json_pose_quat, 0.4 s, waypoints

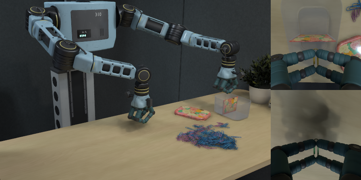R 468 29 19, 0 0 -100, -17 99 0, 0, tips 19 -7 109, 19 8 109, -19 7 109, -19 -8 109. L 572 455 91, 0 0 -100, -9 -100 0, 0, tips 19 7 109, 19 -8 109, -19 -7 109, -19 7 109. Camera 1370 -702 554, -75 58 -32, 61 79 1
{"right": {"position": [0.468, 0.029, 0.019], "rotation": [0.000, -0.085, 0.996, 0.001], "gripper": 0.000, "thumb": [0.019, -0.007, 0.109], "index": [0.019, 0.008, 0.109], "middle": [-0.019, 0.007, 0.109], "ring": [-0.019, -0.008, 0.109]}, "left": {"position": [0.572, 0.455, 0.091], "rotation": [0.002, 0.999, -0.045, 0.000], "gripper": 0.000, "thumb": [0.019, 0.007, 0.109], "index": [0.019, -0.008, 0.109], "middle": [-0.019, -0.007, 0.109], "ring": [-0.019, 0.007, 0.109]}}

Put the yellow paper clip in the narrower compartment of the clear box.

{"right": {"position": [0.468, 0.028, -0.005], "thumb": [0.019, -0.004, 0.107], "index": [0.019, 0.004, 0.107], "middle": [-0.019, 0.003, 0.106], "ring": [-0.019, -0.004, 0.107]}, "left": {"position": [0.571, 0.462, 0.063], "thumb": [0.019, 0.004, 0.107], "index": [0.019, -0.003, 0.106], "middle": [-0.019, -0.003, 0.106], "ring": [-0.019, 0.003, 0.106]}}
